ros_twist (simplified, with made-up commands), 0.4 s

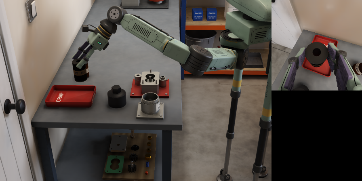R 920 -48 192, 70 -4 -71, -5 -100 0, 53. Base. Camera 1103 1391 916, -24 -82 -52, -95 30 -4

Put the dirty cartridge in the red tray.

twist: {linear: {x: 0.045, y: -0.033, z: -0.129}, angular: {x: -0.01, y: 0.01, z: -0.07}}
gripper: {position: 0.047}
cmd_vel: {linear: {x: 0.000, y: 0.000}, angular: {z: 0.000}}
